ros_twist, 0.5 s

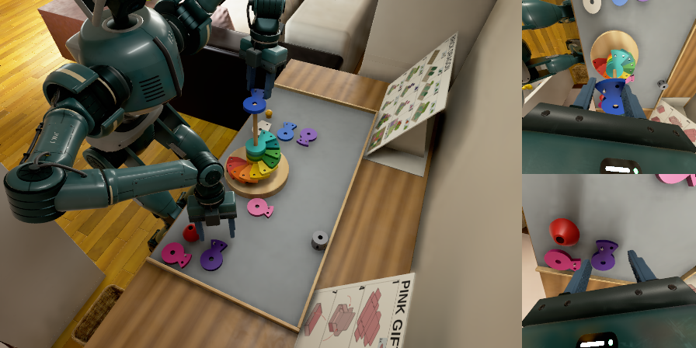R 431 -280 810, 11 -17 -98, 85 53 0, 66. L 400 34 1029, -4 -17 -99, 97 -25 1, 46. Base. Camera 714 -606 1564, -27 57 -78, 90 43 -1

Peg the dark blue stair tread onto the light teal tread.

right_twist: {linear: {x: 0.000, y: 0.000, z: 0.000}, angular: {x: 0.00, y: 0.00, z: 0.00}}
right_gripper: {position: 0.066}
left_twist: {linear: {x: 0.000, y: 0.001, z: -0.022}, angular: {x: 0.00, y: 0.00, z: 0.00}}
left_gripper: {position: 0.037}
cmd_vel: {linear: {x: 0.000, y: 0.000}, angular: {z: 0.000}}
